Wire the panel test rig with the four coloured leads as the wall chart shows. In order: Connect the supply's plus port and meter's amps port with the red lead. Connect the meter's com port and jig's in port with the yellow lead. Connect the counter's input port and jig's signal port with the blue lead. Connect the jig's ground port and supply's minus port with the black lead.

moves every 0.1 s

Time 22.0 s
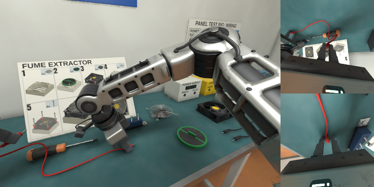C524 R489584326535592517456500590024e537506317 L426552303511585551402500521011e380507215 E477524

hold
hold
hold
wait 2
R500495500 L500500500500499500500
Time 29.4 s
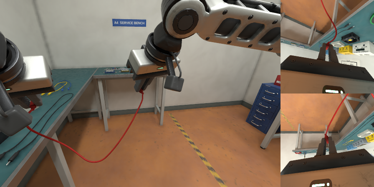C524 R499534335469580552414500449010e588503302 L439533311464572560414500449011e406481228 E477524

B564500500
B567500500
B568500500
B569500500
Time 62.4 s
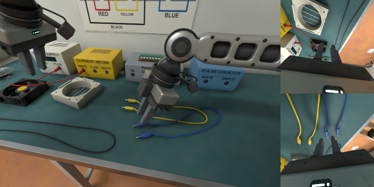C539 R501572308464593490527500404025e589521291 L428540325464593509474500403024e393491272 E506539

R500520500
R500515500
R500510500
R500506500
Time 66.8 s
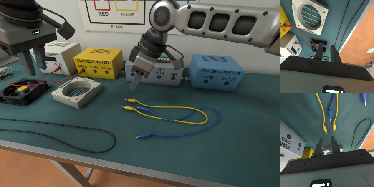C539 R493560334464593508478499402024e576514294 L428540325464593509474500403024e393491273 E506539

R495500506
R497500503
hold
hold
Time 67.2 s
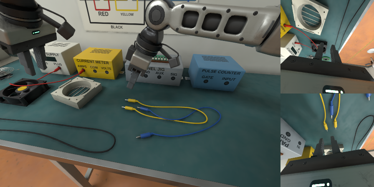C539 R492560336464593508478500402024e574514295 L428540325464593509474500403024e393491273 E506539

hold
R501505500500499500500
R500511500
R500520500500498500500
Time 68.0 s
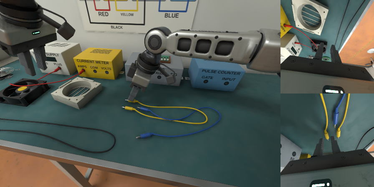C539 R492575336463593506483500402024e574520296 L428541325464593509474500403024e393491273 E506539

R500516500
R500510500
R500506500
hold
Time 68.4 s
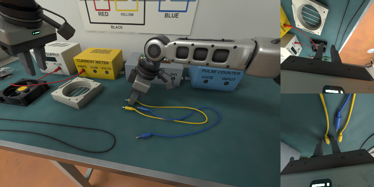C539 R492579335463593506483500402024e575523297 L428541325464593509474500403024e393491273 E506539

hold
R500500500500500500476
hold
hold
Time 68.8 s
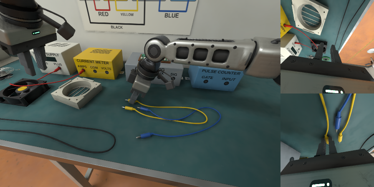C539 R492579335463593506483500402011e575523297 L428541325464593509474500403024e393491273 E506539

hold
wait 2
R500494500
R501488500500501500500 L501500500
R503478500500503500500 L505501500
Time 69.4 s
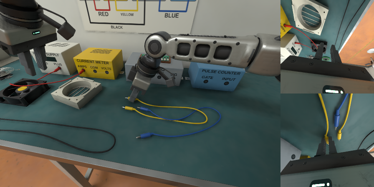C539 R492575335464593507481500402011e575522297 L428541325464593509474500403024e393491273 E506539

R506470499500506500500e506479494 L511504500
R516464496500511500500 L521507500
R529463494500516500500 L532510500500499500500
R544470491500520500500 L544513501
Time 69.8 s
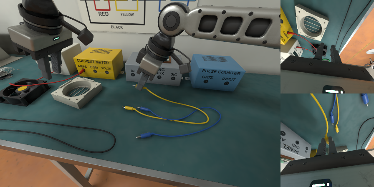C539 R502560333465593514462500407011e582512292 L440544325464593509475500403024e399489277 E506539

R554478488500521500500 L552516501500499500500e539488524
R559484486499521500500 L557517501e546490525
R560487486499522500500 L559517501500499499500e548495525
R559489487500522499500 L556518500e547499523
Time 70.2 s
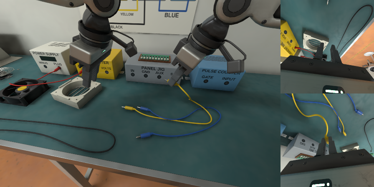C539 R528552327472593525434500425011e602508278 L465552325464593508476499403024e419485288 E506539

R557489487500520499500 L551516500501499499500e545502519
R551490488500518500500 L544514501e540504515
R543492490500516501500 L538512501e535506511
R534494493501512501500 L530510501500499500500e528506508
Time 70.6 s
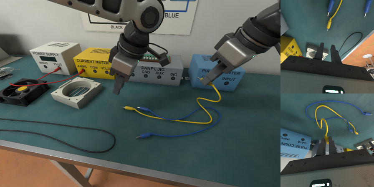C539 R549548322478592532416499445011e615509262 L484558325464593509477500403024e437486295 E506539

R526495495501509500500 L523507500e522505506
R518496496500506500500 L516504500e514503503
R511498498500504500500 L509503500e508502501
R505499499
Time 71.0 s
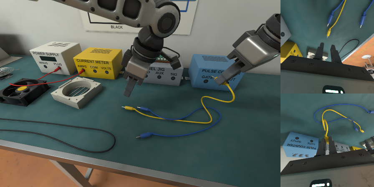C539 R556547321481592535412500452011e619511255 L490560325463593508478500402024e445488297 E506539

hold
L500500501
hold
L500501500
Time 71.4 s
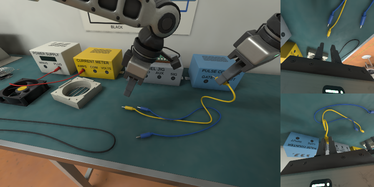C539 R556547321481592535412500452011e619511255 L490560326464593508478500402024e445488297 E506539

L500505500
L500511500500501500500
L500520499
L500526499500501500500
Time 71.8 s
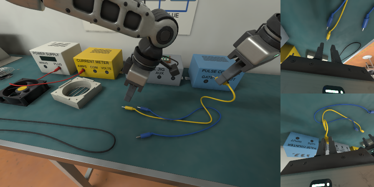C539 R556547321481592535412500452011e619511255 L490566325464593509477500403024e445490298 E506539

L500527500500502499500
L500525500
L499520500
L500515500
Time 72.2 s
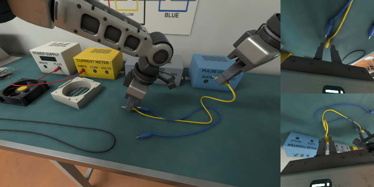C539 R556547321481592535412500452011e619511255 L490576325464593509476500403024e446495301 E506539

L500510500
L500506500
Le503498499
hold
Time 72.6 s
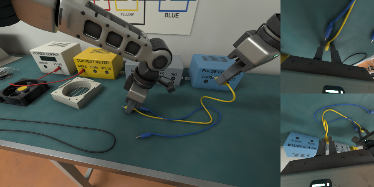C539 R556547321481592535412500452011e619511255 L490579325464593509476500403024e447496302 E506539

hold
L500500500500500500476
hold
hold
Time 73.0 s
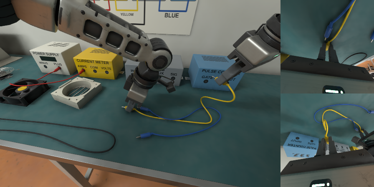C539 R556547321481592535412500452011e619511255 L490579325464593509476500403011e447496302 E506539

hold
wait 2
R498497500501501501500 L500496498
R495492501503502501500 L499490494500501500500
R490485502505503502500 L498481489500503500500
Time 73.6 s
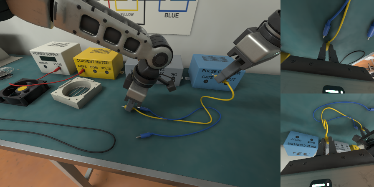C539 R554544321481591538411500454011e619510255 L490576323465593510474500403011e446494301 E506539

R484479504506504503500 L497474486500506500500
R479471505508505504500 L496465482500511500500
R475465506511506505500e489480504 L494458479499516500500
R469460507513508505500 L488451480500519501500
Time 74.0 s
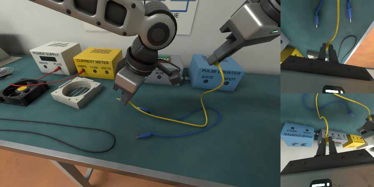C539 R544531323479583552407500462011e616504257 L487559315467593517456500410011e439486295 E506539

R463458508513509505500 L481447486501520503500e470477474
R458461508512509505500 L471448496504520507500
R455466508511509504500 L464451506508520511500
R452473509509509503500 L459458517510520511500
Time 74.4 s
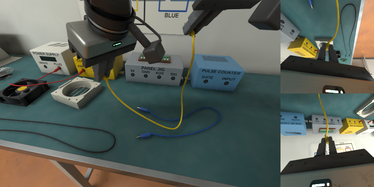C539 R528516327482572567403500474011e603491264 L476539314466588532433501426011e425478284 E506539

R449481508507509502500e450469517 L456463526509520509500
R446489508504509501500e443471516 L454468531508521508500
R446497509501509500500e439479516 L454472532508521507500
R449509513497509500500e439490518 L456476535508521505500e453524480
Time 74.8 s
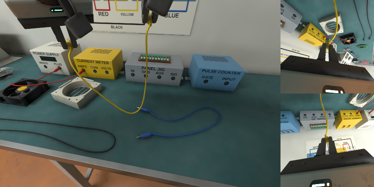C539 R502511331493568573400500490011e579479272 L454523329471578556411500454011e404483275 E506539

R454519517494509500500e441500520 L458482538506521503500e457529483
R466532523490509500500e449511522 L464496543501521501500e466532492
R477541527487509500500 L471513546496521499500e477531501
R490544527486508500500 L484529542491520499500
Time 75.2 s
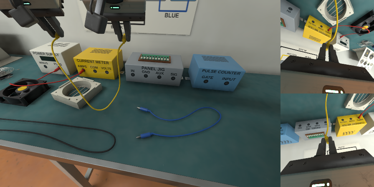C539 R489524340502578562400500503011e556483281 L440522346488578562402500481011e389496271 E506539

R498543525486507501500 L496538536488519499500
R503540522487507502500 L504540529488518500500
R505535520489507501500 L506538523488516500500
R504529516491505501500 L506532518489513500500
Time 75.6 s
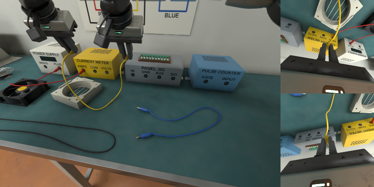C539 R489541350506589545401500514011e548496290 L439539359504588548400500508011e390503280 E506539

R503525514492504501500 L506527515491510501500e513503517
R503520512495503501500 L505522512493507501500
R502516510497501501500 L503518510495503501500
R501511507 L502513507
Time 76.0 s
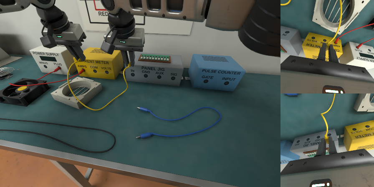C539 R490551356507593536402500519011e545503293 L441550365507593536402500518011e395505286 E506539

R500507504 L501509505
R500503502 L500505503500500500500
R501502502 L500503502
L501501501
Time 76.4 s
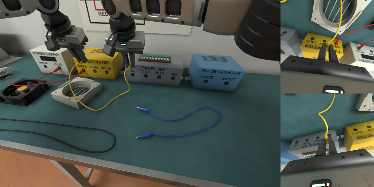C539 R491553357507593536402500518011e545505294 L442552367507593536402500518011e396506288 E506539

hold
hold
hold
R500502500 L500504500
R499505501 L501509501
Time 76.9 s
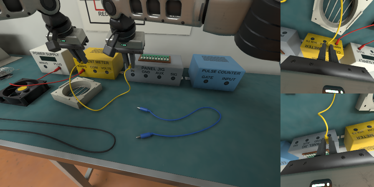C539 R491553358507593537402500518011e545505294 L442553367507593536402500518011e396506288 E506539

R499510501e498502501 L503519503
R499515502e498503501 L504526504
R499520503 L504527503
R498523503 L504524503
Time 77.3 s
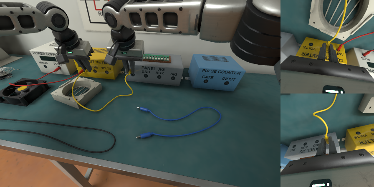C539 R490561359507593536402500518011e544507295 L444564368507593536402500518011e397509290 E506539

R498523503 L503518503
R498521503 L502511503e503501503
R499516504 L501507502e502500502
R500511505 L501504502e502500502
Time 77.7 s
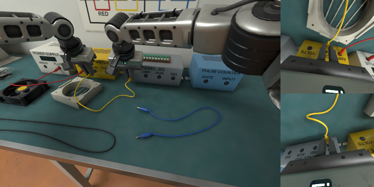C539 R490569360507593536402500518011e543512296 L444569369507593536402500518011e398511292 E506539

R500506506 L500503503
R501502506 L500503503
R501500505 L501502503
R501500504 L501501504
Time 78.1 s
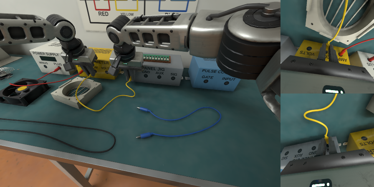C539 R490570362507593537402500518011e542514297 L445570371507593536402500518011e399511292 E506539

R501500504 L501500504
R501500505 L501500504
R500500504 L501500504
R500499504 L501500504
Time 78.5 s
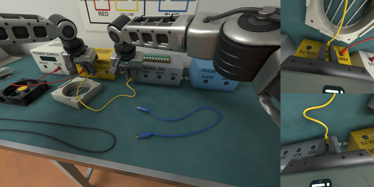C539 R490570364507593536402500518011e541515297 L445570372507593536402500518011e400511294 E506539

hold
hold
R501499506 L501500506
R501499509 L502500509
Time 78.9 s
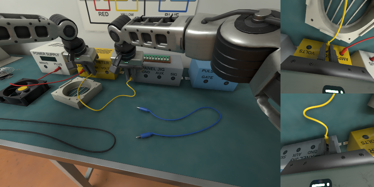C539 R490570365507593535402500518011e540516297 L445570374507593535402500518011e401512294 E506539

R502500511 L502500511
R502500511 L502500511
R502500512 L502500512
R502500512 L502500512
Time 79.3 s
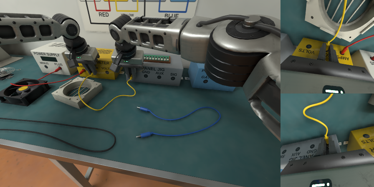C539 R491570367507594534402500519011e538517297 L445570375506594534402500518011e403512297 E506539

hold
hold
hold
R500500504 L501500504
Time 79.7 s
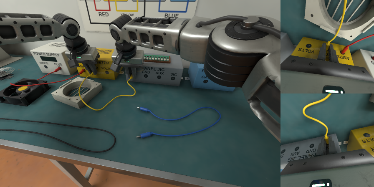C539 R491570367507594535402500519011e537518297 L445570375506594534402500518011e403512297 E506539

R500500500 L500500500
R500500499 L500500499
hold
hold
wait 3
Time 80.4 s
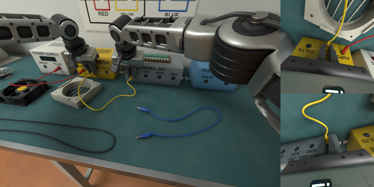C539 R491570366507593537402500518011e539516297 L445570375507593536402500518011e402512295 E506539

L500499498
hold
hold
L500499500500500500500
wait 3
R499499499500500500513 L500500499500500500513
hold
hold
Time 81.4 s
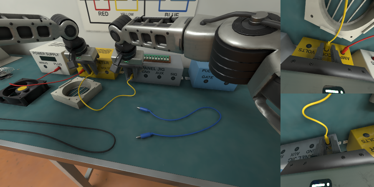C539 R490570366506593537402500518024e539516297 L445570375507593536402500518024e402512295 E506539

hold
R500498500 L500498500
R500494499 L499493498
R500487497500499500500 L499486496
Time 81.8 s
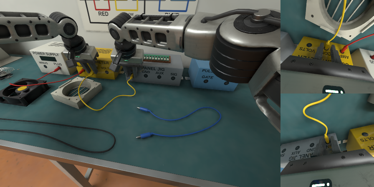C539 R490569366506593537402500518024e539516296 L445569374507593536402500518024e401512295 E506539

R500478495500498500500 L499477494500498500500
R500471493500494500500 L498470491500493500500
R500471488500484500500 L498469486500484500500
R501475482500476500500 L497473480500475500500e501479490
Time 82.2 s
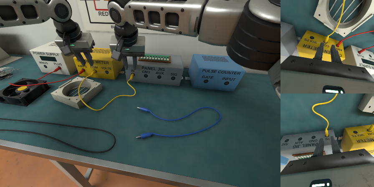C539 R490556362500593537400500501024e545509296 L444556369500593537400500500024e400507292 E506539

R503480476500472500500e537483497 L497479471499471500500
R504487470500471500500e539487496 L496485464499470500500
R506495466499470499500e540495496 L496494460500469500500
R507501465499470499500e538501497 L497501459500469500500
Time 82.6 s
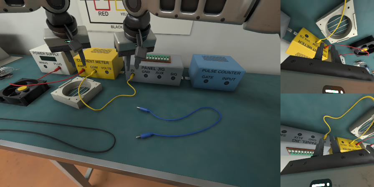C539 R493552348484593534410501457024e562504294 L443550353484593534410500456024e399499286 E506539

R507505464499471500500e536505496 L497503459500470500500
R506506464499471500500e532508496 L497504460499471500500
R507507464500470500500e530510496 L497504463499473500500
R507507464500470500500e527512496 L498503467499476500500
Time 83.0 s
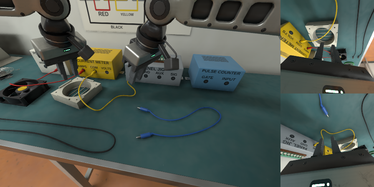C539 R495554334472593525434501425024e577507292 L441552338472593525433500426024e398495282 E506539

R508507464499471500500e524512495 L499503472500479500500
R508507464499471500500e521512495 L499502476500482500500
R508506464500470500500e518512496 L499501481499486500500
R508506465500471499500e515513497 L499501486499490500500
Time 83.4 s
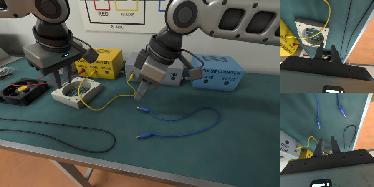C539 R499557316463593509479501402024e587513290 L441553326466593516458500409024e398494280 E506539

R508505468499474499500e512510497 L499502491500494500500
R507505472499477500500e510508497 L500501495500497499500
R506504476500480500500
R506504480500483500500 L500500500500499500500
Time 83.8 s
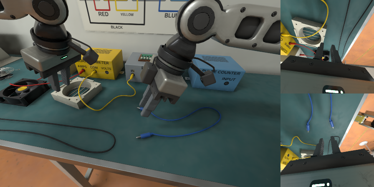C539 R502559305463593497510501400024e591517288 L440553324466593514462500408024e397493280 E506539

R505503484500487500500
R503502488499491500500
R502501492499494500500
R501501495500496499500
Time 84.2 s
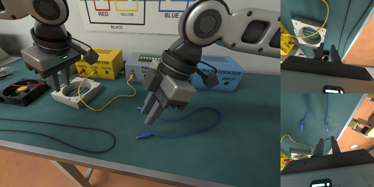C539 R503560299464593491525500403024e593519288 L440553324466593514462500407024e397493280 E506539

hold
hold
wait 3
L501500501
hold
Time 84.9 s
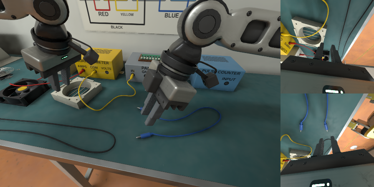C539 R503560299465593490526500404024e593519288 L440553324466593514462500407024e398493280 E506539

hold
hold
R500505500
R499511499501500498500
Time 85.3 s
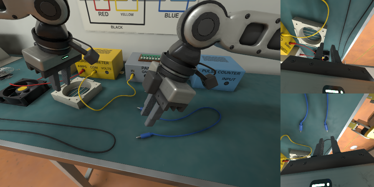C539 R503562299465593490526500404024e593519288 L441553324466593514462500407024e398493280 E506539

R499519499501500496500
R499525499501501495500
R500527500501501495500
R500524500502500496500e496503503
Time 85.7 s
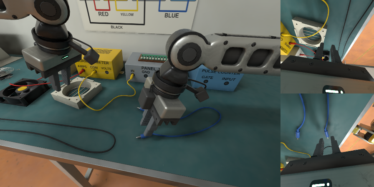C539 R503572298472596492526500403024e590521290 L441553324466593514462500407024e398493280 E506539

R500519500501500498500
R500515500 L500500500
R500511500
R500506500
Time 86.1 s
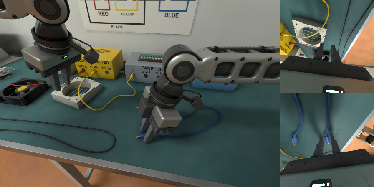C539 R503578298473596493526500403024e589523291 L441553324466593514462500407024e398493280 E506539

hold
hold
R500500500500500500476
hold
hold
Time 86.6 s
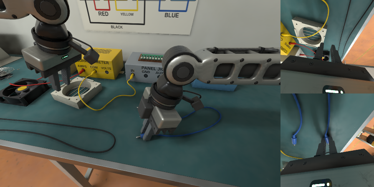C539 R503578298473596493526500403012e589524291 L441553324466593514462500407024e398493280 E506539

hold
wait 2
R500496500
R501490500 L501500500
R502481501500503500500 L505501500
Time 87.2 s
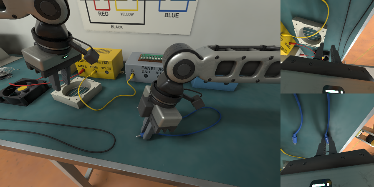C539 R503576298473596493526500403011e589523291 L441553324466593514462500407024e398493280 E506539

R504473502500506500500 L511501500
R511468504500511500500 L521502500
R520466507500517500500 L532504500
R533470510500521500500e528483477 L544505501
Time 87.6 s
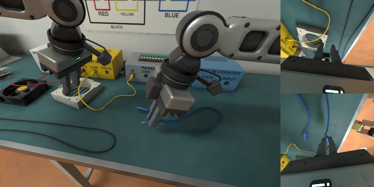C539 R508563300472596498509500400011e594516287 L450554324466593514462500407024e405491285 E506539

R545476513500523500500e535488470 L553506501
R553483516500525500500 L558506500
R555487517500526500500 L559506500
R556489517499526500500 L557506500e552499515
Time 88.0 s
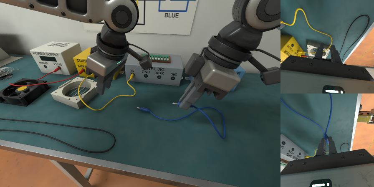C539 R530554307473596508471500404011e610514272 L475557324465593514462500407024e427489295 E506539

R556490517500525499500 L552506500e549501510
R552491516500523499500 L545505500e542504507
R547491514500522500500 L538504500e535505505
R541492512501519500500 L530503500e528505503
